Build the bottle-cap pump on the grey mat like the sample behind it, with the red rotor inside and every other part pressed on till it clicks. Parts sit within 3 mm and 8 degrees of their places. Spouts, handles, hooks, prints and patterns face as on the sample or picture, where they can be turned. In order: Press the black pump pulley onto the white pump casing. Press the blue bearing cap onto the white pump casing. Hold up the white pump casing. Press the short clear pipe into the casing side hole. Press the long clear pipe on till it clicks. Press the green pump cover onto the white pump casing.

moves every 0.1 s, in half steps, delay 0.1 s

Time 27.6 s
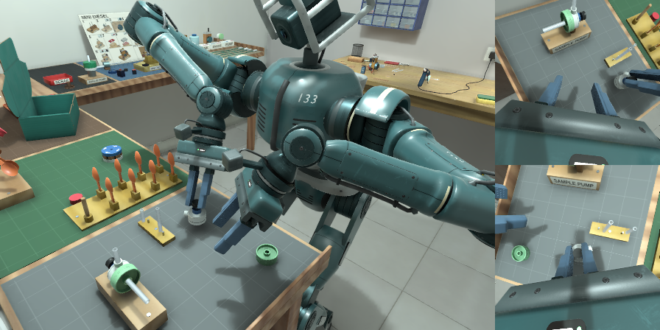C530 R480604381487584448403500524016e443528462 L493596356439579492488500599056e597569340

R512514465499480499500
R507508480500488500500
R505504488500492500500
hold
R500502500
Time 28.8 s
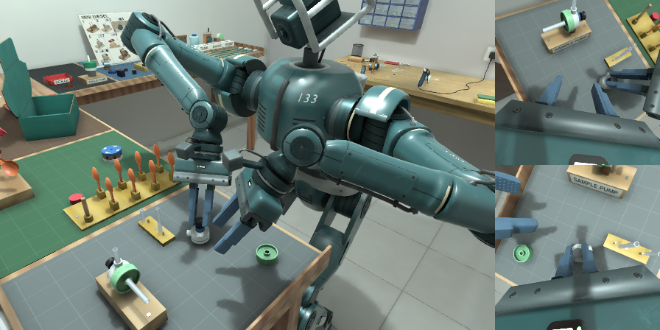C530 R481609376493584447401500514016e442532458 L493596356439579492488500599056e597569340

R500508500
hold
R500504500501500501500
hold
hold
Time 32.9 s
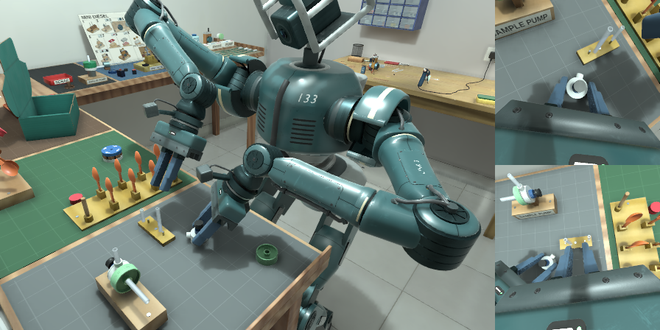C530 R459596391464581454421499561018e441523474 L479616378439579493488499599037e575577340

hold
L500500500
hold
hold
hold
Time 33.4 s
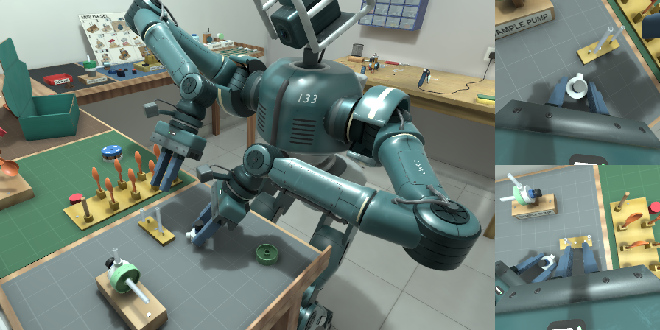C530 R459596391464581454421499561018e441523474 L479616378439579493488499599037e575577340

R494506500500510500500 L503484497
R490512499499522501500 L507468493
R487518499497528503500 L519462482
R486520498497532503500e518496465 L531466472
R484520499496534502500e519496464 L534470469
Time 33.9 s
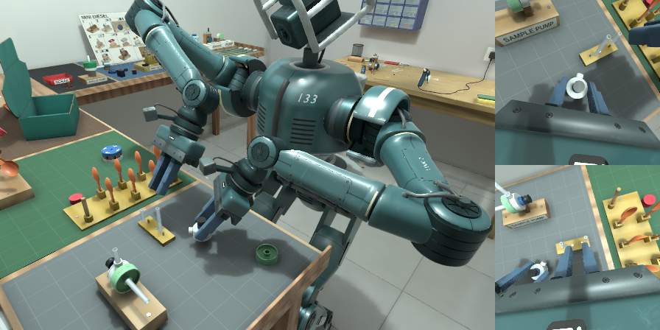C530 R457599391455580460433499575018e443523469 L483609374439579493488499599037e580574339

R484520499497534503500e519500464 L528476475
R484520499497532503500e515506465 L515486487
R487520499499530501500e514508467
R487516499497526500500e511506473 L500500500
R492512500499520501500
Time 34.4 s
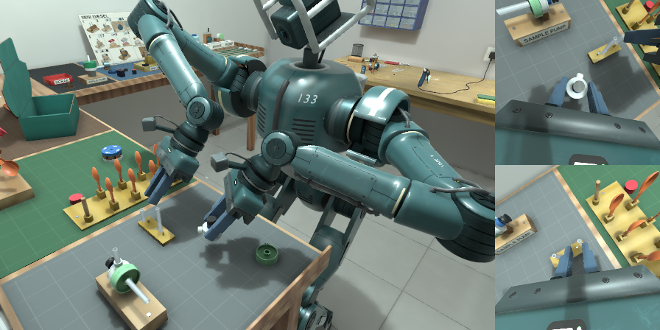C530 R453604391444579473457501590018e447524460 L487606371439579493488499599037e586572339

R494508500499512501500
hold
R497502500500502500500
R500500500
hold
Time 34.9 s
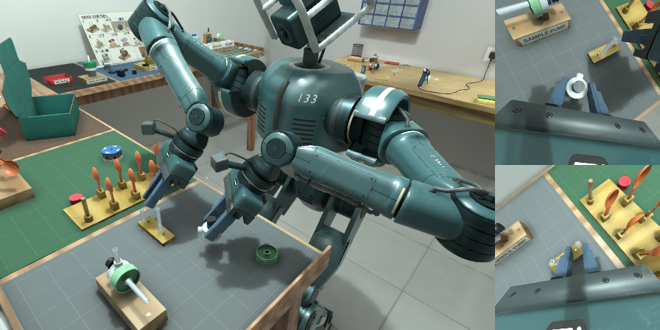C530 R452605391442578476462501593018e448525458 L487606371439579493488499599037e586572339

hold
hold
R488518495
R477534490
R473536489
R481526491
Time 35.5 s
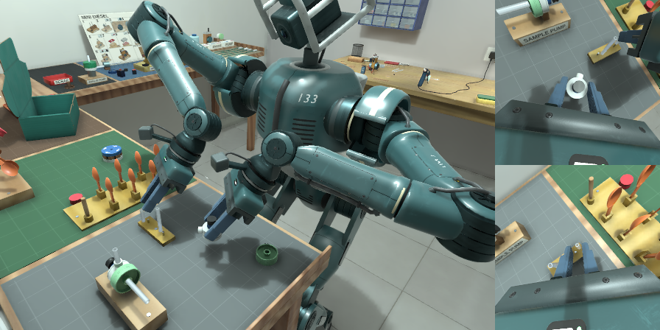C530 R449610389442578476462501593018e446528456 L487606371439579493488499599037e586572339

R488514495
hold
hold
R500500500500500500481
hold
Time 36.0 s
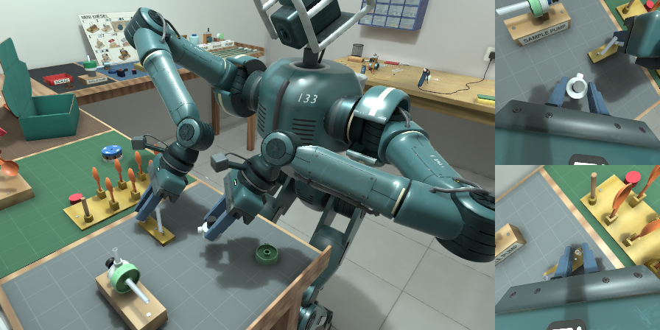C530 R447612389442578476462501593018e446529456 L487606371439579493488499599037e586572339

hold
hold
hold
hold
R504478498499498499500 L496490499505504510500
R508454494497498494500 L491478495509508519500
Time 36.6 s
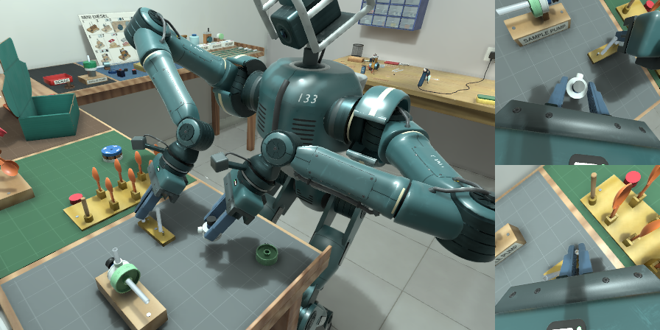C530 R447612389443578476462501593007e446529456 L487606371438578493488499599037e587573339

R520432483495494485500 L488472495513512528500
R531420472492488476500e491478543 L488470495514514529500e548510506
R538410464489482471500e489482544 L488466495516514530500
R543402461486482468500 L487466494516514530500
R545400460486482465500 L487466494514514532500
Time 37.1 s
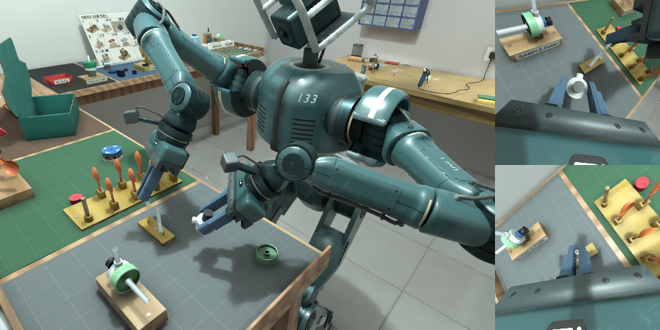C530 R454592382460585465454515588007e443524467 L484598370421561510501485599037e598576340

R545400460487482467500 L488466495514516532500
R546406461486480468500 L491466495514516532500
R546414461486482468500 L490464493516514530500
R545442462487482467500 L490464493514514529500
R542470463487482467500 L490464493513514531500
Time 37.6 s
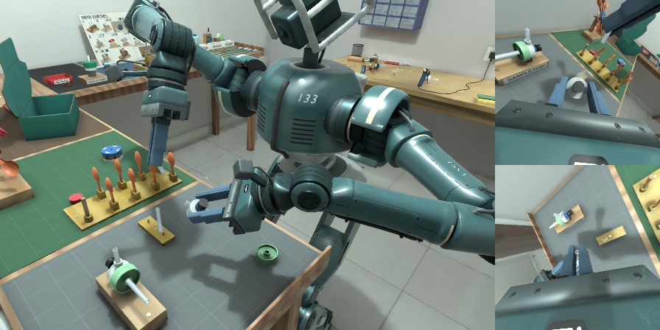C530 R466567372493586450449540576007e441527468 L481589368410534528520475595037e604581342

R535494470489486474500 L491466492514514532500
R526502477491490481500 L493466493514514529500
R518504486494494489500 L496470496511512524500
R510504492497496494500 L497478497508508518500
L499486499505506513500
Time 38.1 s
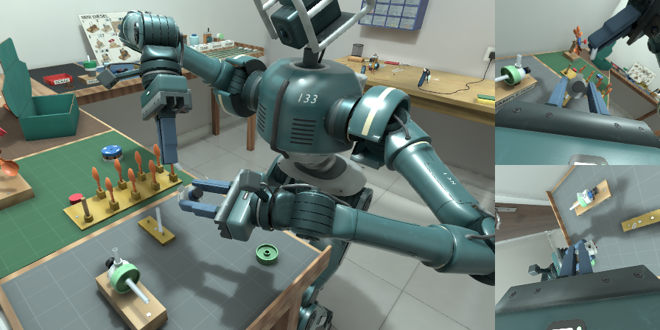C530 R473566366514581444450555567007e438532466 L479580366409509540536472589037e602593344

L499492499503504508500
hold
L499500501500500500500
hold
hold
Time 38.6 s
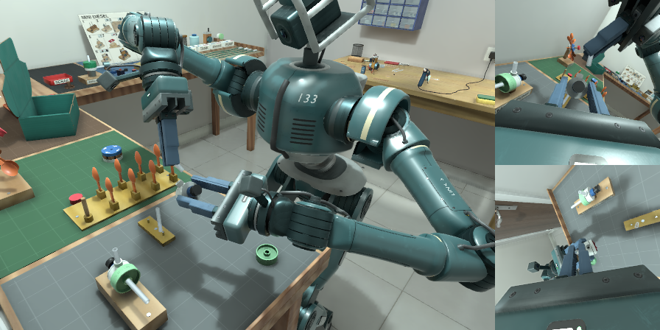C530 R473566366514581444450555567007e438532466 L479579366409504542540472587037e601596345

hold
R490514502501500499500
R482528505
R483532504 L500500500
R492524503
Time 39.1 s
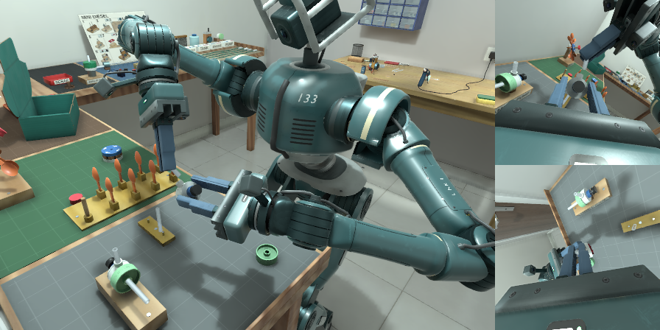C530 R471571367515582444450555567007e436535467 L479579366409504542540472587037e601596345

R501518501e500498503
R506514500
R510510498
R510510498
R506508500
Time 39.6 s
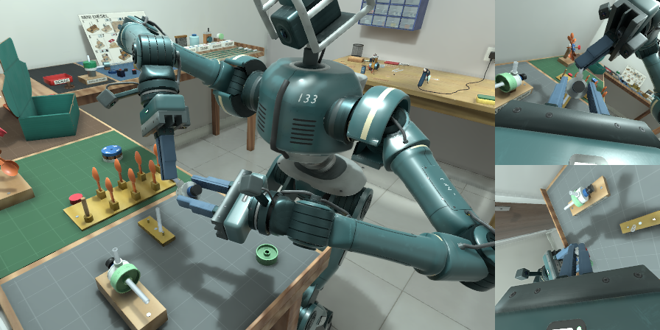C530 R472574366515581444450555567007e436534466 L479579366409504542539472587037e602596345

hold
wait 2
R507508501501498499500 L494488500502498504500
R511514502504496498500 L492482500502498507500
R517522502506494497500 L487476502502498510500
R520528502 L486472501503496511500
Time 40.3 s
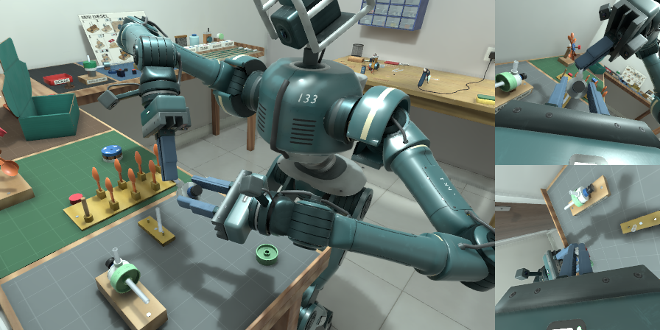C530 R472574366515581444450555567007e436535467 L479579366409504542540472587037e601596345

hold
R523530502507496498500
R523530502
hold
hold
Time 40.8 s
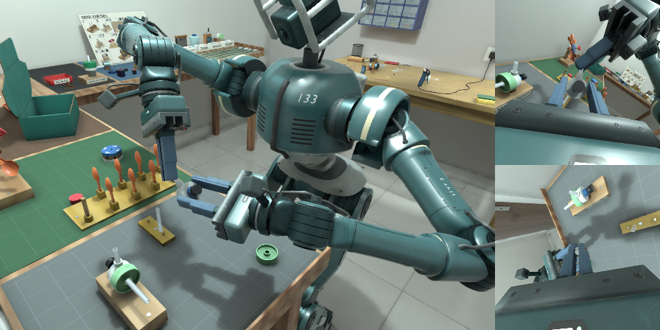C530 R472574366515581444450555567007e436535467 L479579366409503542539471587037e602596345

hold
hold
R523530502507494495500 L485470502
R526532502 L485468502502498513500
R526534502 L483466501
